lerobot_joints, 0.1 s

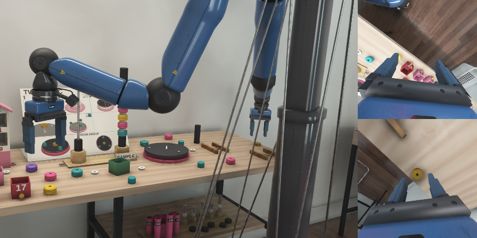R joints 72 17 66 0 -83 -12, 218 -650 821, 0 0 -100, 87 50 0, 55. L joints 33 15 95 0 -110 -33, 449 453 960, 0 0 -100, 0 100 0, 94. Torso joints 788. Base. Camera -376 1167 1273, 49 -85 -21, -86 -51 6
{"right_j1.pos": 72.3, "right_j2.pos": 17.4, "right_j3.pos": 66.0, "right_j4.pos": -0.1, "right_j5.pos": -83.3, "right_j6.pos": -12.2, "right_grip.pos": 59, "left_j1.pos": 32.8, "left_j2.pos": 14.7, "left_j3.pos": 95.0, "left_j4.pos": 0.0, "left_j5.pos": -109.7, "left_j6.pos": -32.8, "left_grip.pos": 100, "t1.pos": 788.5, "forward.pos": 0.0, "left.pos": 0.0, "turn_left.pos": 0.0}

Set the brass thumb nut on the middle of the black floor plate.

{"right_j1.pos": 72.3, "right_j2.pos": 17.5, "right_j3.pos": 65.3, "right_j4.pos": -0.1, "right_j5.pos": -82.6, "right_j6.pos": -12.1, "right_grip.pos": 59, "left_j1.pos": 32.8, "left_j2.pos": 14.7, "left_j3.pos": 95.0, "left_j4.pos": 0.0, "left_j5.pos": -109.7, "left_j6.pos": -32.8, "left_grip.pos": 100, "t1.pos": 788.4, "forward.pos": -0.1, "left.pos": -0.1, "turn_left.pos": 0.0}
